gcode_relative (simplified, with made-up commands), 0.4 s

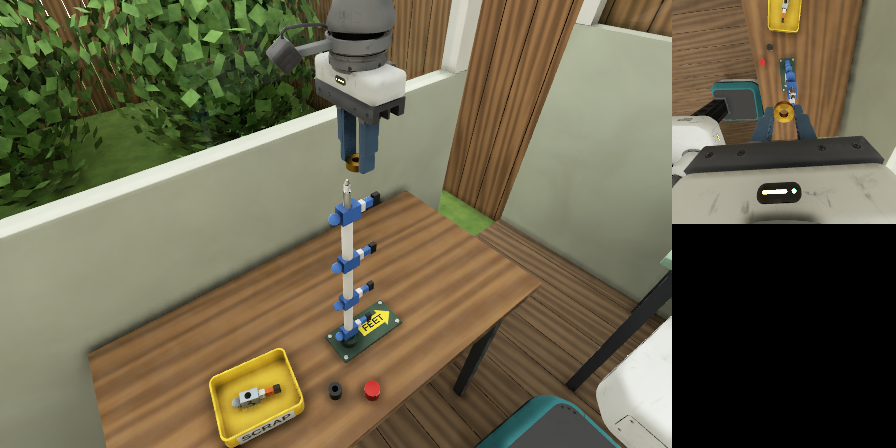R 511 413 496, -1 0 -100, 100 7 -1, 29. Camera 174 643 751, 64 -37 -68, -52 -85 -3

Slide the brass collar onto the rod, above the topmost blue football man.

G91 G1 X11.0 Y4.2 Z-0.3 A0.0 B0.0 C0.0 S0.4
